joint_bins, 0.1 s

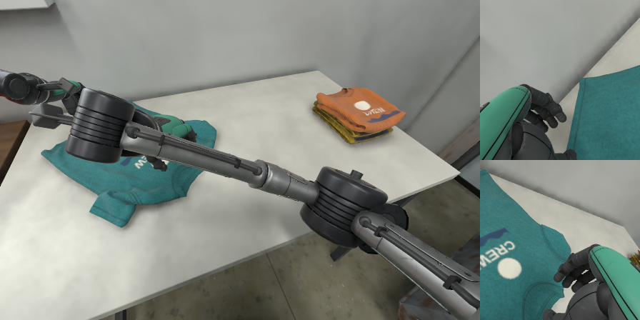R joints 70 -4 -67 97 11 -114 83, 486 124 103, 12 4 -99, 96 -27 11, 38, tips 15 20 124, 21 73 125, 4 74 125, -12 73 122, -28 75 109. L joints 88 57 -79 68 72 -38 15, 716 405 62, 21 -1 -98, -98 2 -21, 38, tips 15 -20 124, 21 -73 125, 4 -73 125, -13 -73 122, -27 -75 109. Torso joints 182. Base. Head -4 36. Camera 175 -6 425, 67 -6 -74, -7 -100 1

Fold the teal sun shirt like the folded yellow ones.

131 126 124 123 134 128 137 102 128 128 128 128 128 128 128 128 128 128 128 128 128 128 128 126 129 131 124 145 124 104 100 128 128 128 128 128 128 128 128 128 128 128 128 128 128 128 128 128 128 128 128 128
